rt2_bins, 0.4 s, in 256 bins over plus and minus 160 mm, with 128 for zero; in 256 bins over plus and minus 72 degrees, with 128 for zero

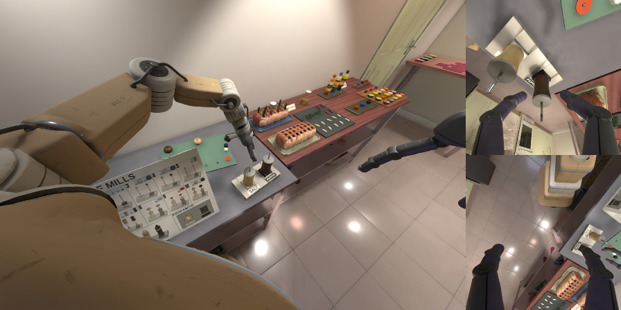R 374 -166 438, 0 0 -100, 0 100 0, 126, tips 0 -74 146, 0 74 147. L 539 195 167, 21 -31 -93, 85 53 1, 55, tips 0 36 146, 0 -35 146. Base. Head 30 48. Camera 85 40 680, 58 33 -75, 50 -87 0

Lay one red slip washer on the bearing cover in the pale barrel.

0 128 129 128 128 128 128 0 128 128 128 128 128 128 96 192 114 129 128 114 165 128 125 128 128 131 128 128 128 128 128 128
